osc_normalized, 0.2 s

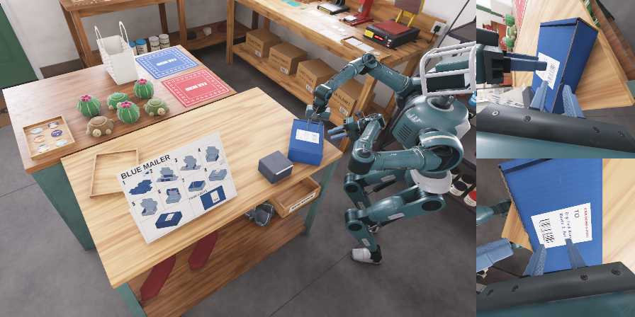R 516 16 112, -1 0 -100, 100 1 -1, 40. L 425 39 111, 82 -1 -57, -57 -1 -82, 30. Base. Camera 670 1214 1054, 13 -68 -72, -97 -22 4

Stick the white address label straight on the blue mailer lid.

[-0.016, -0.312, 0.099, -0.003, -0.008, 0.000, 0.28, -0.020, 0.056, 0.134, 0.000, 0.000, 0.000, 0.46, 0.000, 0.000, 0.000]
